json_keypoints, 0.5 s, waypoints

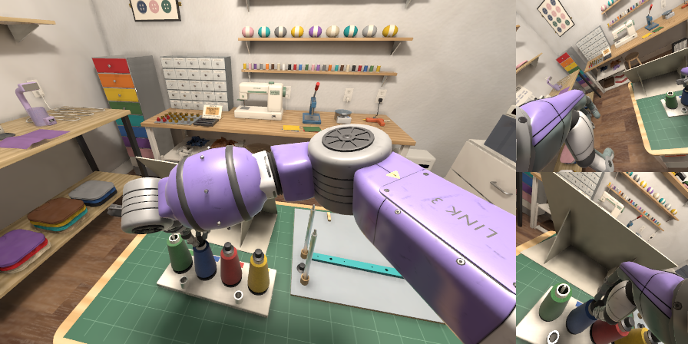R 531 59 156, 0 0 -100, 86 -50 0, 9, tips 15 33 124, 24 57 125, 6 58 125, -10 43 56. L 402 418 441, 0 0 -100, -100 0 0, 40, tips 15 -9 116, 15 -84 116, 7 -43 74, -10 -40 66. Base. Camera 172 -17 560, 83 -16 -54, -19 -98 0
{"right": {"points": [530.6, 59.3, 275.8, 517.8, 66.6, 155.8, 543.2, 51.8, 155.8], "thumb": [15.0, 33.3, 124.4], "index": [23.6, 57.1, 125.2], "middle": [6.0, 58.2, 124.9], "ring": [-9.9, 43.1, 56.4]}, "left": {"points": [401.7, 418.5, 561.0, 371.9, 418.0, 441.0, 431.5, 418.1, 441.0], "thumb": [14.9, -9.4, 115.6], "index": [15.0, -84.5, 116.2], "middle": [6.6, -43.4, 74.2], "ring": [-10.3, -40.0, 65.9]}, "base": [0.0, 0.0, 0.000]}

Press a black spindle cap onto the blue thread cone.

{"right": {"points": [530.3, 58.9, 276.2, 513.2, 69.0, 156.1, 547.7, 48.9, 156.2], "thumb": [15.0, 27.3, 124.8], "index": [23.9, 63.6, 125.3], "middle": [6.1, 64.4, 125.1], "ring": [-9.9, 42.6, 57.8]}, "left": {"points": [401.3, 418.1, 561.3, 371.7, 417.7, 441.3, 431.0, 417.8, 441.3], "thumb": [15.2, -9.2, 115.0], "index": [15.0, -84.6, 116.3], "middle": [6.6, -43.4, 74.3], "ring": [-10.3, -39.9, 65.4]}}
